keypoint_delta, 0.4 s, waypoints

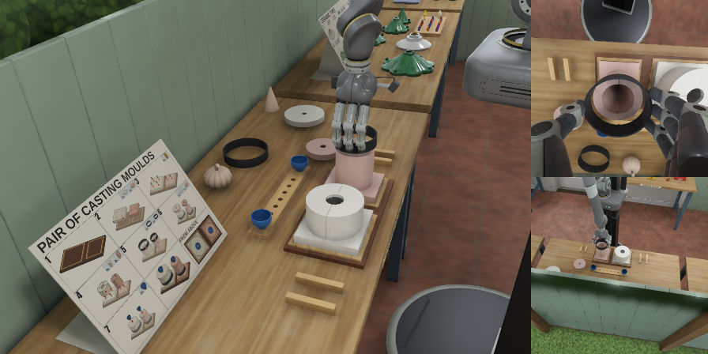R 199 602 1127, 0 100 0, -39 0 -92, 107, tips 0 -68 176, 30 55 178, 0 62 178, -30 56 178. Base. Camera 1619, -4 54 84, 100 7 0

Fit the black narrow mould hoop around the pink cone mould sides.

R500506500494501486506501514t500513501i500496500m500487500r500496500
